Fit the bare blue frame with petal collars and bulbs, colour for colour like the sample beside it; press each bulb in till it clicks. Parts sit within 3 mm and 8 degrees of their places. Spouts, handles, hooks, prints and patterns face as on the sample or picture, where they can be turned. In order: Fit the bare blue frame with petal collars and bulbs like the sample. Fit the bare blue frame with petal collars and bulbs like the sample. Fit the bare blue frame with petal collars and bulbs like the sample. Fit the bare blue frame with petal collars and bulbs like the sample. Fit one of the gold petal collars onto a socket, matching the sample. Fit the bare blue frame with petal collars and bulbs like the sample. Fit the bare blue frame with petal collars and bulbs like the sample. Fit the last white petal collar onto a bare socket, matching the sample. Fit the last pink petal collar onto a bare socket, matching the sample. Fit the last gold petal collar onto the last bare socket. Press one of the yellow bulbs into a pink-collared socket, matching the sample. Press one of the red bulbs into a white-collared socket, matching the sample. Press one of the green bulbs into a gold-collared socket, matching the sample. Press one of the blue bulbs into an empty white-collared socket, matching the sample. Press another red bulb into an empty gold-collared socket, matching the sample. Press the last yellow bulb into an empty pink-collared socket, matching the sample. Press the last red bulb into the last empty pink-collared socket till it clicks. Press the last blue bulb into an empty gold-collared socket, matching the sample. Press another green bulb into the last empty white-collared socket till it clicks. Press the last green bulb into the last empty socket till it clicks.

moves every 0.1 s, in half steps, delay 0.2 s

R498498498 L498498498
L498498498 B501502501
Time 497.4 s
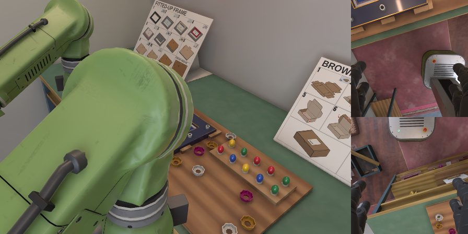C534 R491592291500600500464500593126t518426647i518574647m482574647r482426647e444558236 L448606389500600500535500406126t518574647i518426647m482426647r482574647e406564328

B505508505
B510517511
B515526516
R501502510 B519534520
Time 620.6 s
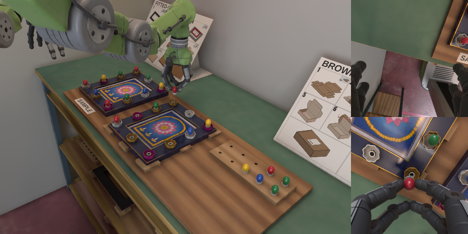C534 R504622476500600499407501536012t518486646i518514646m482506643r482494643e472556406 L379605508500600500580500439126t518574647i518426647m482426647r482574647e377563433

hold
hold
hold
hold
hold
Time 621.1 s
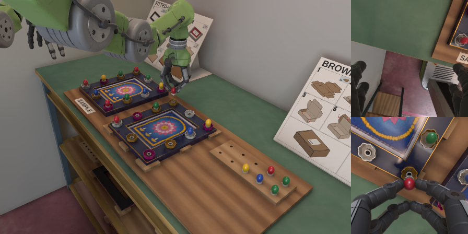C534 R504623476500600500407500536012t518486646i518514646m482506643r482494643e472556406 L379605508500600500580500439126t518574647i518426647m482426647r482574647e377563433

R502496496
hold
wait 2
R500512496
R498524496
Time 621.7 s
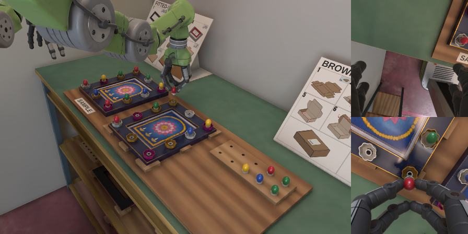C534 R504622476500600500407500536012t518486646i518515646m482506643r482494643e472556406 L379605508500600500580500439126t518574647i518426647m482426647r482574647e377563433

R498530496
R500528496
R500522496
R500514498
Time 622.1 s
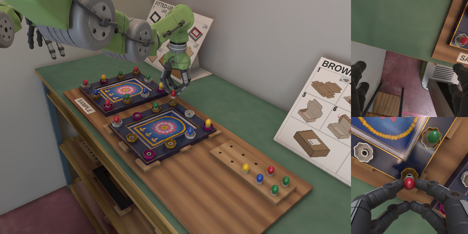C534 R504628476500600499407500536012t518486646i518514646m482506643r482494643e472556406 L379605508500600500580500439126t518574647i518426647m482426647r482574647e377563433

R500510496
R500510496
hold
hold
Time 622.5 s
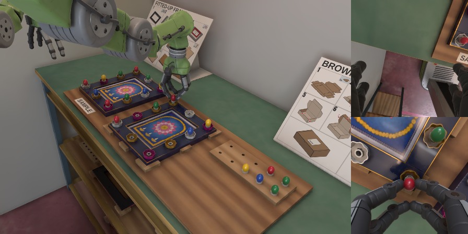C534 R504631476500600500407500536012t518486646i518515646m482506643r482494643e473556406 L379605508500600500580500439126t518574647i518426647m482426647r482574647e377563433

hold
R500508496t500516492i500476488m500485492r500515492
R497514494t500527485i500463477m500472481r500528481
R497522494t500531482i500458471m500467476r500533476
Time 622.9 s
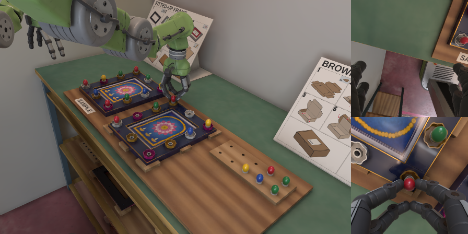C534 R504631476500600500407500536012t518486646i518514646m482506643r482494643e473556407 L379605508500600500580500439126t518574647i518426647m482426647r482574647e377563433

R497530492t500530482m500467476
R497534492
R497538490
hold
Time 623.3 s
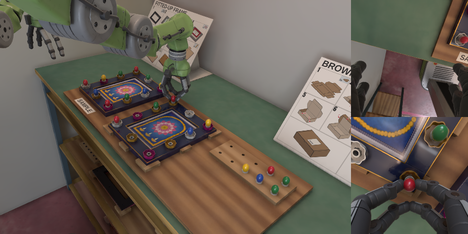C534 R504632476501600500407501536010t518487645i518514645m482505642r482495642e473554408 L379605507500600500580500439126t518574647i518426647m482426647r482574647e377563434

hold
R497524492t500523488i500467482m500474483r500525483
R497514492t500508497i500487496m500490496r500509496
R499506494t500499500i500500501m500500501r500500501
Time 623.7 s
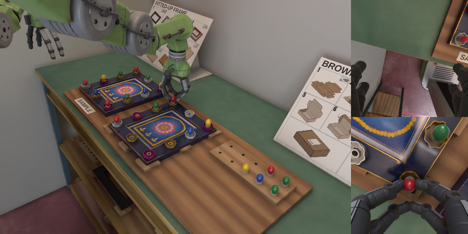C534 R504633476500600500407501536010t518487645i518514644m482505642r482495642e473553408 L379605507500600500580500439126t518574647i518426647m482426647r482574647e377563434

R500500496t500499500i500501500m500501500r500499500
R500498496t500499500i500501500m500501499r500499499
R500494496t500498500i500501500m500502499r500499499
R497482494t500498500i500501500r500498500
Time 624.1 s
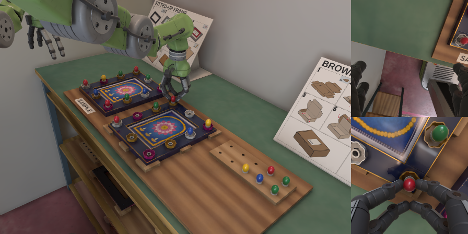C534 R504633476500600499407500536015t518485645i518516645m482507644r482493644e473555407 L379606508500600500580500439126t518574647i518426647m482426647r482574647e377563433

R499468494r500499500
R506460485t500500499
R515462472t500500501m500507502r500493502
R530472446t500498502i500502501m500509503r500491503
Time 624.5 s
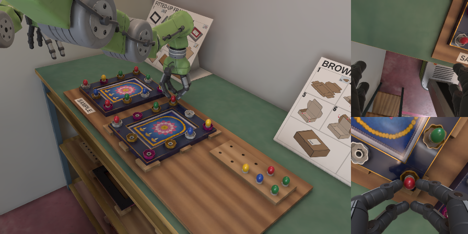C534 R504628476500600500407500536018t518483645i518517645m482508643r482492643e472558405 L379605508500600500580500439126t518574647i518426647m482426647r482574647e377563433

R546482423t500497502m500509503r500491503
R554492406i500503501m500506502r500494502
R560498399m500504501r500496501
R559500397t500499500
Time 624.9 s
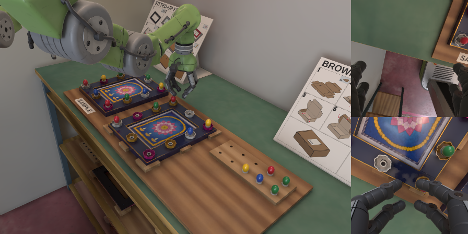C534 R512623464500600500407500536021t519481647i518518646m482517646r482483646e474565394 L379605508500600500580500439126t518574647i518426647m482426647r482574647e377563433

R560500399
R560500399r500499500
R560500399
R560500399m500501500
